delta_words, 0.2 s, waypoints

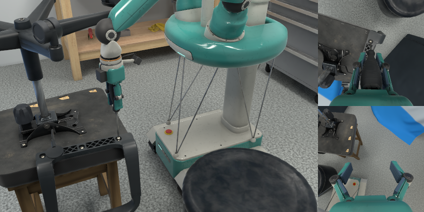R -280 377 1518, -55 75 -36, -56 -1 83, 96. L -146 541 880, 0 100 0, 60 0 -80, 29. Camera 1284, -1 53 85, 100 1 0

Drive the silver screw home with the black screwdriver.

R right 0 L right 1 up 1 away 1 ccw 52 close 29
